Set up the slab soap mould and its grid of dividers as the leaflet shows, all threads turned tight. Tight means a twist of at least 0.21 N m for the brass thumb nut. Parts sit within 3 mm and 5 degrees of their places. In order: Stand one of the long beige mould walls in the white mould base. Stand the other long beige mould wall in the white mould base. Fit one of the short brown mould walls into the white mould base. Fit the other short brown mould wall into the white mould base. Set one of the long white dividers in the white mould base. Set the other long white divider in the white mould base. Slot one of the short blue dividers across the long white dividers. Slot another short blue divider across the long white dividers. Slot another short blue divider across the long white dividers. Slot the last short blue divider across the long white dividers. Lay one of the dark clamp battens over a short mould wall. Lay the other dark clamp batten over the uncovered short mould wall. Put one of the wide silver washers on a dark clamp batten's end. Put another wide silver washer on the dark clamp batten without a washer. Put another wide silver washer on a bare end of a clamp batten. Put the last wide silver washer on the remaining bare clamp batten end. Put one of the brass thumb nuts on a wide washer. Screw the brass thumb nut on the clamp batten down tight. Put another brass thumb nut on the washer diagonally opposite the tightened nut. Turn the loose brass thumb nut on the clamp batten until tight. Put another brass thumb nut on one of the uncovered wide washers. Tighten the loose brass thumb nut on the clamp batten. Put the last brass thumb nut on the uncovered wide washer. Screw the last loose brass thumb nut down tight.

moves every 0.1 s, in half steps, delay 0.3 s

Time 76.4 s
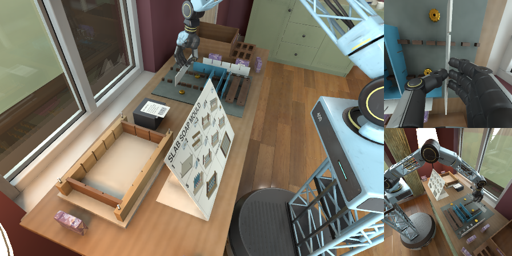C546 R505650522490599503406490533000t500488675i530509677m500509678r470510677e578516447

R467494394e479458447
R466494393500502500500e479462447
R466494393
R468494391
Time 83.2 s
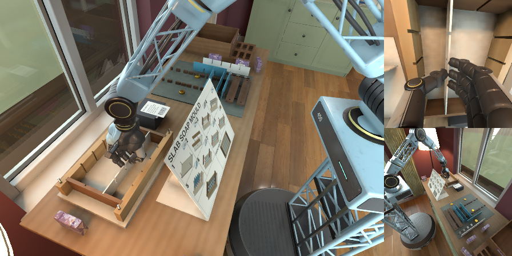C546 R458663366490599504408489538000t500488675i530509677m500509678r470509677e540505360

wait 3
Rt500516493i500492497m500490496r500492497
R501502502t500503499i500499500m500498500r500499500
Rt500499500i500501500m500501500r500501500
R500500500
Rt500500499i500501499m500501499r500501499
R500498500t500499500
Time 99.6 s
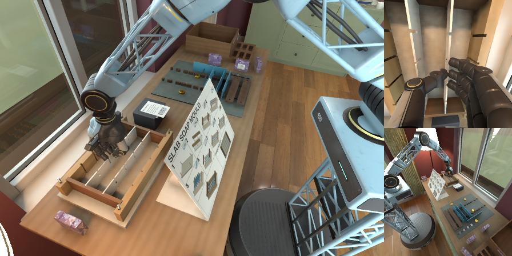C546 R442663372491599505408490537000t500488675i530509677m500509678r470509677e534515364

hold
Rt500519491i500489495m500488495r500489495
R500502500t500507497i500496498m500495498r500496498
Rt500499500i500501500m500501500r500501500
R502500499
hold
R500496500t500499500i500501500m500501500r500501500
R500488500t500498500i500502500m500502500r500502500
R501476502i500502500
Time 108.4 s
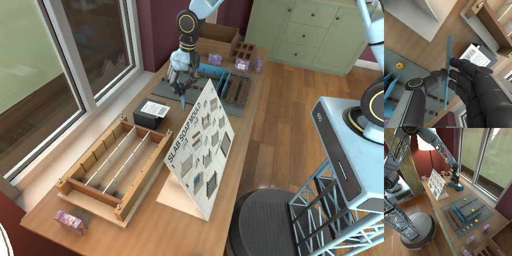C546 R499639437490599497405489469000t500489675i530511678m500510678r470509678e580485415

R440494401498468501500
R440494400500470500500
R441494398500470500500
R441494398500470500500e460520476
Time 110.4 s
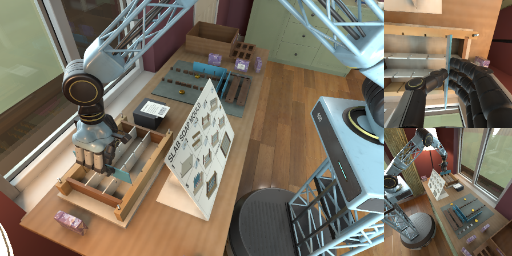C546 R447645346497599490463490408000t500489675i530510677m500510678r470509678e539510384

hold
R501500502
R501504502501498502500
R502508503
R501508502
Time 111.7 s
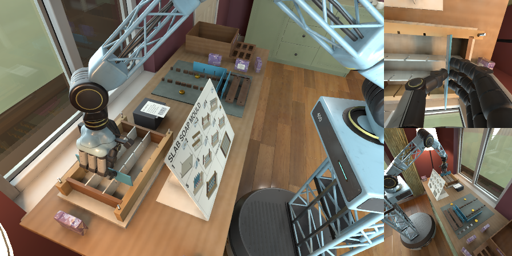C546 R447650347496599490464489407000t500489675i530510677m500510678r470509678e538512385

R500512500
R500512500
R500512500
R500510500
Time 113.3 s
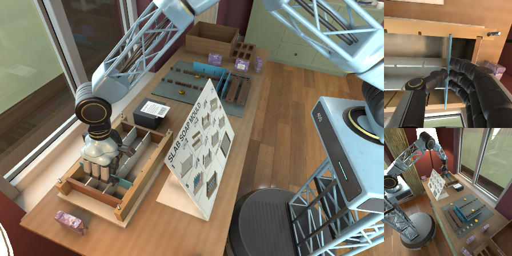C546 R447660347496599490464489407000t500489675i530510677m500510678r470509678e534518384

R500510500
R500510500
R500512500e496510505
Re496510505
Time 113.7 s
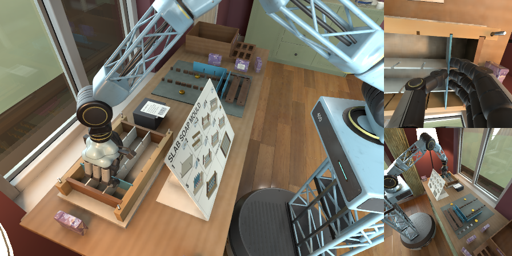C546 R447663347496599490464489407000t500489675i530510677m500510678r470509678e534520384

R501500502
hold
hold
hold
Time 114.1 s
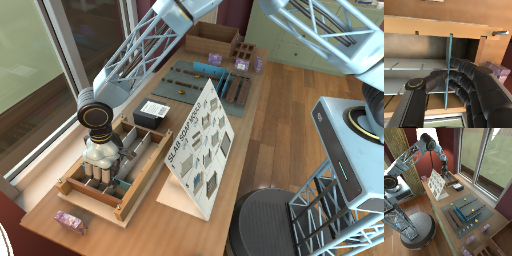C546 R447663347496599490464489407000t500489675i530510677m500510677r470509678e534520385

R500500500
hold
Rt500515493i500492496m500492497r500492497
R500502500t500501500i500499500m500499500r500499500
Rt500499500i500501500m500501500r500501500
hold
R501500502t500500499m500501499r500501499
Rt500499500i500501500m500501500
R500492500t500497500i500504500m500504500r500504500
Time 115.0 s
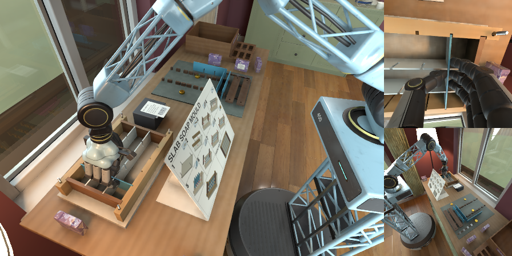C546 R447663347496599490464489407002t500487676i530512677m500512678r470511678e534520385

R500482500t500497500
R503468505m500502500
R510456518t500498500i500501500
R521456539
R536472567
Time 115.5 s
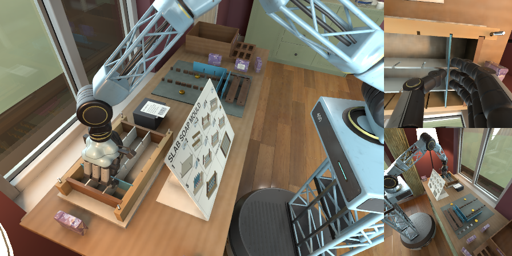C546 R447660347496599490464489407008t500484676i530515678m500515678r470515678e535518385

R546486590502498499500t500499500
R553494600
R553496600
R554498601
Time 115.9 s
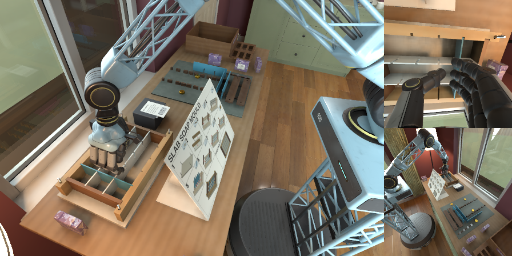C546 R453653360495599491464490407009t500483676i530516678m500515678r470515678e542510393

R554500601
R553500600
R553498600
R553498600
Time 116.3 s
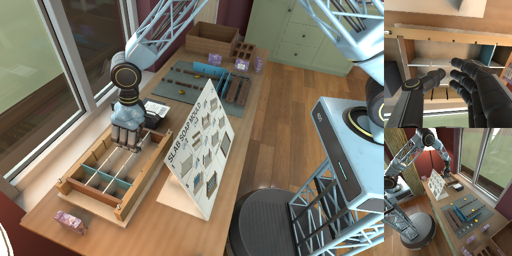C546 R463653378495599491465490407009t500482676i530516678m500515678r470515678e548506402

R554500601
R554498601
R554498601502498499500
R554498601
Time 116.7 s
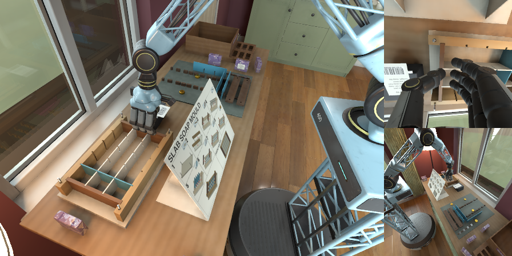C546 R475653402495599491465490407009t500482676i530516678m500515678r470515678e560502416

R553500600
R553500600
R554498601
R554498601
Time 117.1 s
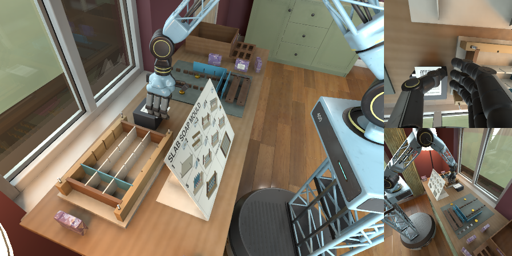C546 R486652423496600491466490407009t500482676i530516678m500515678r470515678e570501427

R553498600500498500500
R553500600
R553500600
R553498600
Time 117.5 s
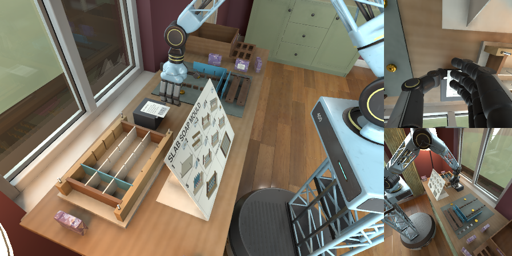C546 R497652444496599491466490406009t500482676i530516678m500515678r470515678e581501437

R553498600502500499500
R554498601
R555498600
R553498600e550520541
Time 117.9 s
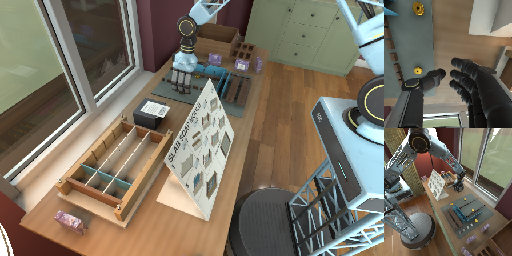C546 R508652465496599491467490406009t500482676i530516678m500515678r470515678e591503446

R553498600
R554500601
R554500598500498500500
R553498600
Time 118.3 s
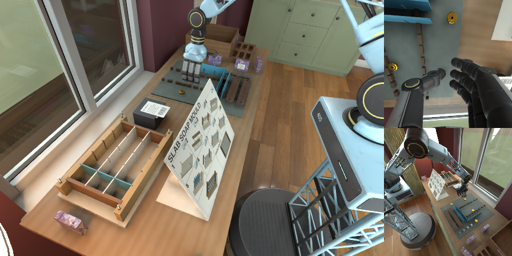C546 R519651486496600491467490406009t500482676i530516678m500515678r470515678e601507454

R553498600
R553498600
R554498598502500499500
R553498600
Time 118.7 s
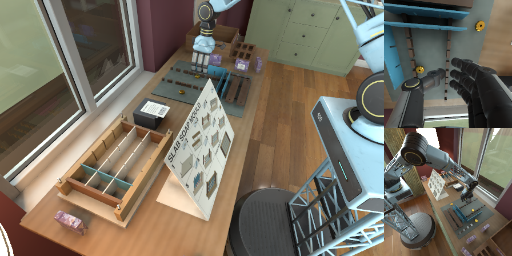C546 R530651507496599490468490406009t500482676i530516678m500515678r470515678e609513461

R552502598
R552506595
R544512579
R529520553
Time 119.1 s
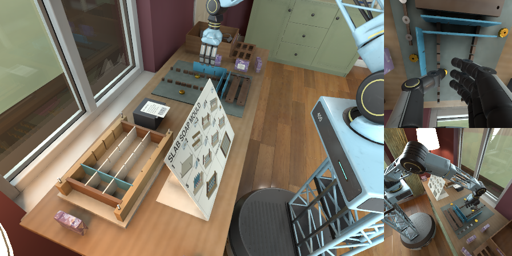C546 R541651528496599491468490406009t500482676i530516678m500515678r470515678e615521467

R513524527
R506520508
R501510502
hold
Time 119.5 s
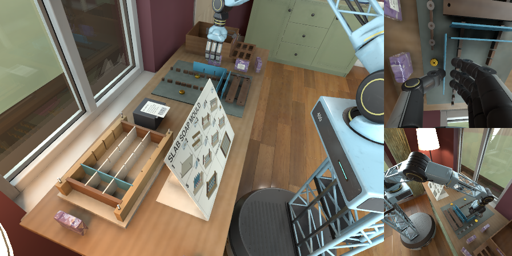C546 R547655541496599490468490406010t500482676i530516678m500515678r470515678e617529472

hold
hold
R499508498
R499516498
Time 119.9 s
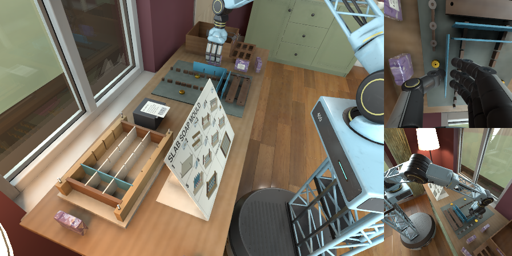C546 R547656541496600491468490406010t500482676i530516678m500515678r470515678e617530472

R501520497499500498500
R502518499
R501522497
R500526500
R500524500
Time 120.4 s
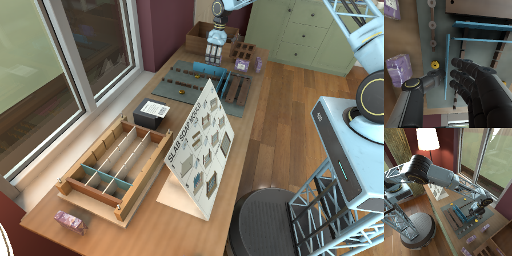C546 R547659541497600491468490406010t500482676i530516678m500515678r470515678e616532473

R500518500
R501512497e506512506
R500506500e506510506
R500502500e502504503
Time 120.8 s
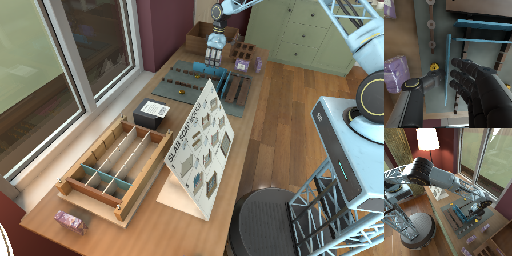C546 R547664541497600491468490406010t500482676i530516678m500515678r470515678e615535474

hold
hold
hold
Rt500502500m500499501r500498500
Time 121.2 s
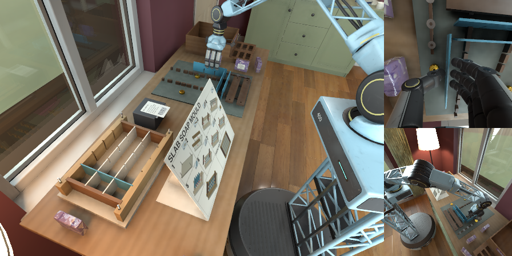C546 R547666541497600491468490406010t500482676i530516678m500515678r470515678e616536474

Rt500505500i500496501m500496501r500495500
Rt500505500m500495500r500495500
Rt500505500i500496500m500494499r500494500
R500496500t500505500i500494500m500494500r500495500
R500486500t500505498i500497499m500497499r500497499
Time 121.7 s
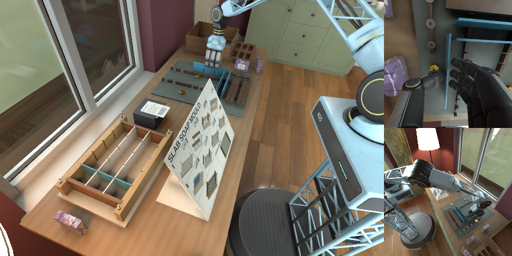C546 R547666541497600491468490406003t500486676i530513678m500512679r470512678e616536474

R502472499t500515492i500492496m500492496r500493496
R502452499t500525486i500488493m500488493r500488493
R501434497t500527485i500486494m500486493r500486493
R493416490i500486494m500485493
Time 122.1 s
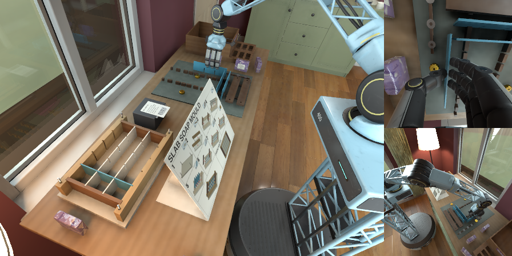C546 R547663541497600491468490406000t500487676i530511678m500510678r470509678e617534474

R485412474r500486494
R469430444
R456460416497500499500
R446482402
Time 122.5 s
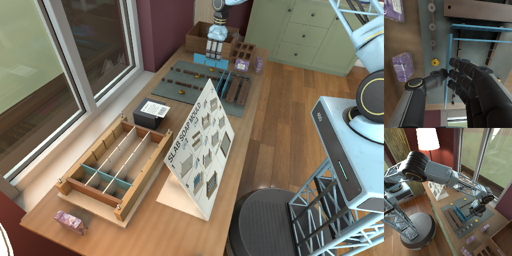C546 R546647538497600491468490406000t500489675i530510677m500510678r470509678e618524469

R445490400
R443494398
R446494399498502501500
R446494399e476466468
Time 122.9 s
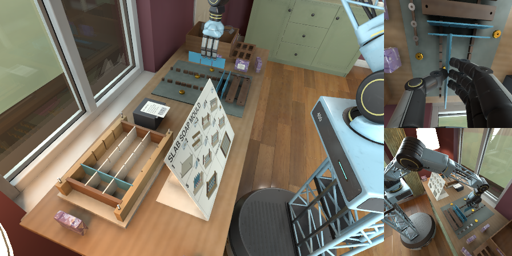C546 R536641520497599490468490406000t500489675i530510677m500510678r470509678e614512462

R447494400e474470469
R445494400e469472468
R445494400e465474466
R443494398e465476466
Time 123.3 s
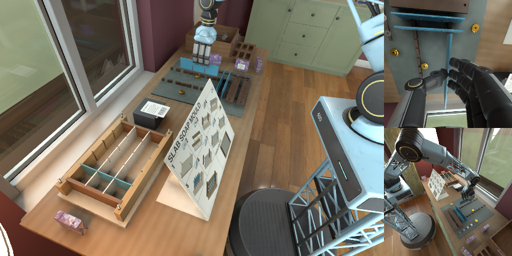C546 R525640498497599490467490406000t500489675i530510677m500510678r470509678e608505455

R446494399500502500500
R446494399
R446494399
R445494400498500501500
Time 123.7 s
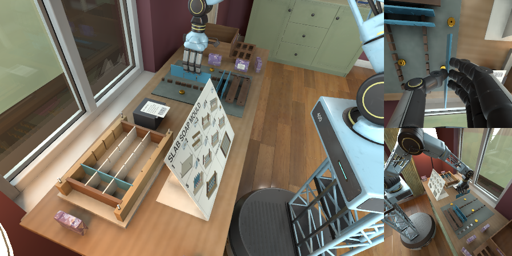C546 R514639477497599490466490406000t500489675i530510677m500510678r470509678e600499447

R446494399
R445494400
R445494400
R446494399498502501500
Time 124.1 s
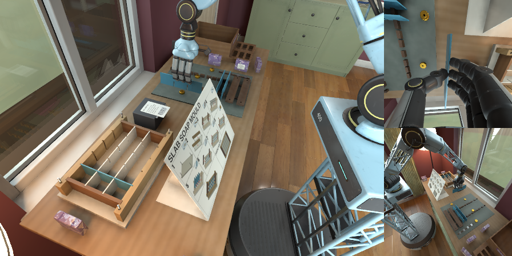C546 R503638456497599490466490407000t500489675i530510677m500510678r470509678e591496439

R446494399
R446494399
R445494400e457500461
R445494400e457502461
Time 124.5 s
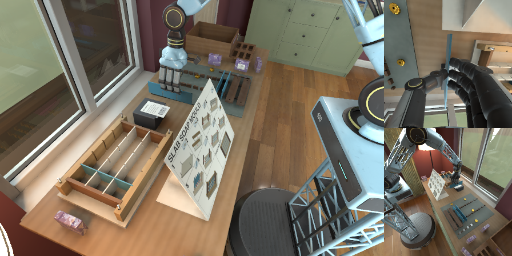C546 R491637435496599490465489407000t500489675i530510677m500510678r470509678e582494430

R447494400e455504458
R446494399498502501500e454504456
R446494399e454506454
R445494400e454508454
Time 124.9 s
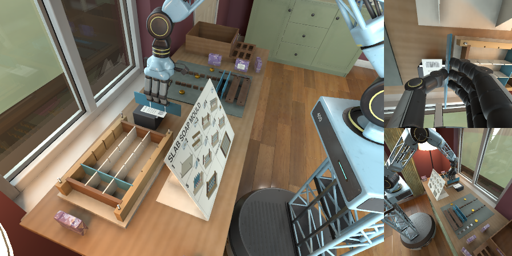C546 R480636414496599490465489407000t500489675i530510677m500510678r470509678e573494421

R446494399e453510452
R446494399e455512451
R446494399e454514449
R445496400e454518449
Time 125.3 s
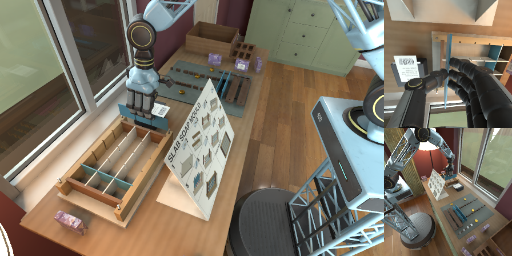C546 R469635392496599489464489407000t500489675i530510677m500510678r470509678e563495411

R446500402e454522449
R453518409501502502500e453530452
R459532421499502503500e453534459
R475544452
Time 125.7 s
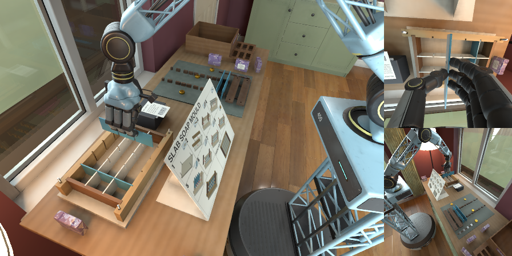C546 R458634371496599490464489407000t500489675i530510677m500510678r470509678e553499400

R489542483
R501532502
R501516502
R502506499500500500500
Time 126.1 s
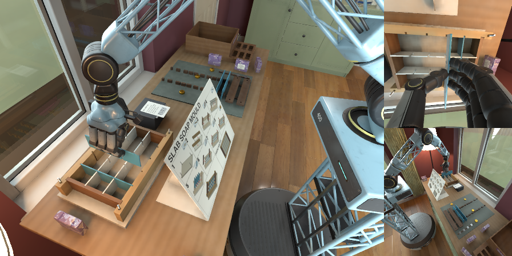C546 R452642360496599490463489408000t500489675i530510677m500510678r470509678e545506394

hold
R501500502
hold
hold
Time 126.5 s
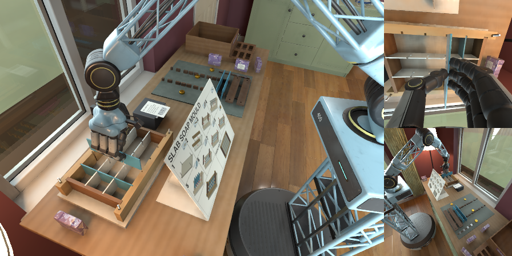C546 R452645360496599490463489408000t500489675i530510677m500510678r470509678e545507394

hold
R500502500
R500506500500498500500
R500510500501498502500
R502510499501498502500
R502508499
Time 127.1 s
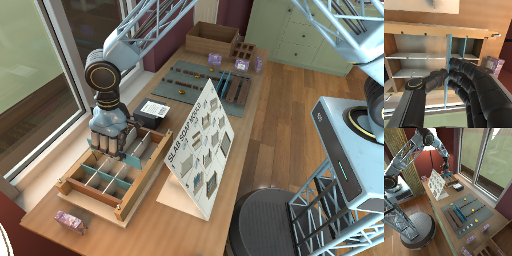C546 R452645361496599490463489408000t500489675i530510677m500510678r470509678e544507394

R500506500
R498508501
R500510500
R500512500
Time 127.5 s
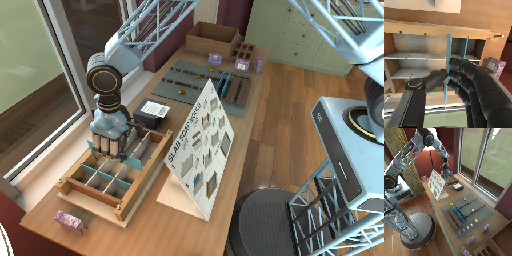C546 R452647360495599490464489407000t500489675i530510677m500510678r470509678e544508394

R500512500
R500510500
R500510500
R500512500
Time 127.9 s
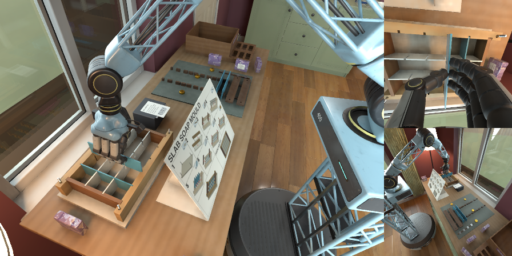C546 R452649360495599490464489407000t500489675i530510677m500510678r470509678e543509394

R500512500
R500512500
R500510500
R500512500
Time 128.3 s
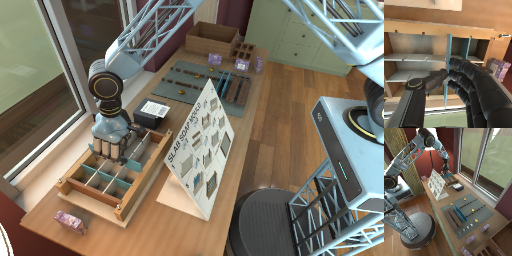C546 R452651360495599490464489407000t500489675i530510677m500510678r470509678e542510394

R500512500
R500510500
R500510500
R500510500
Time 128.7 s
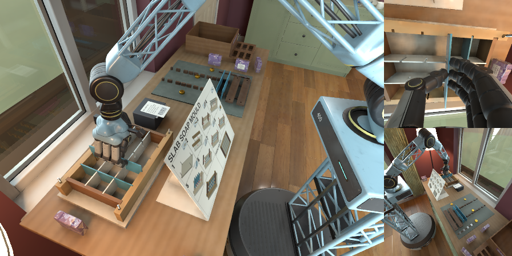C546 R452654360495599490464489407000t500489675i530510677m500510678r470509678e541512394

R500512500
R500512500
R500512500
R500512500
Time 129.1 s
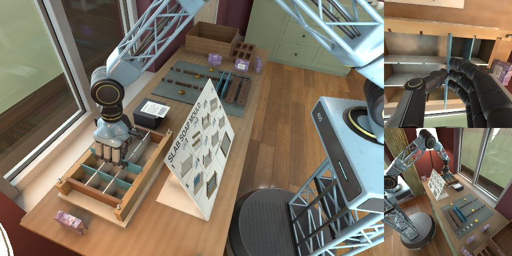C546 R452656360495599490464489407000t500489675i530510677m500510678r470509678e540513394

R500510500
R500510500
R500510500
R500512500
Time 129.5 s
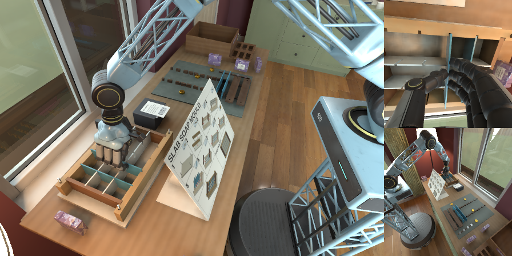C546 R452659360495599490464489407000t500489675i530510677m500510678r470509678e539515394

R501512502
R501512502
R500510500
R500506500
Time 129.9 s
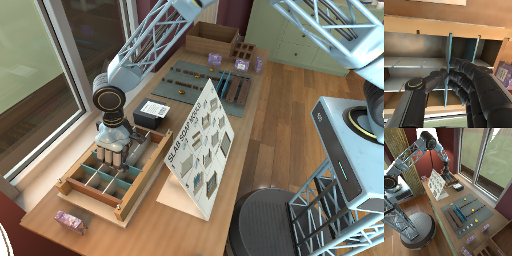C546 R452661360495599490464489407000t500489675i530510677m500510678r470509678e538516394

R500500500
hold
hold
hold
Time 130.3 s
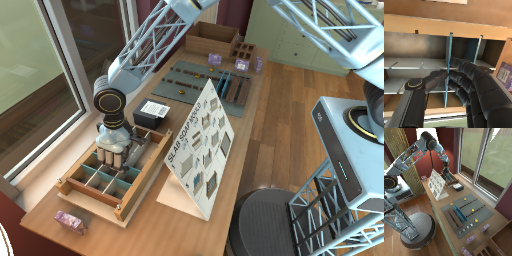C546 R452663360495599490464489407000t500489675i530510677m500510678r470509678e538517394

Ri500487495r500485493
hold
Rt500516492i500492497m500491496r500491496
Rt500503499i500499500m500498500r500498500
R501502502t500499500i500501500m500501500r500501500
hold
R500500500t500500499i500501499m500501499r500501499
Rt500499500
R500494500t500497500i500503500m500503500r500503500
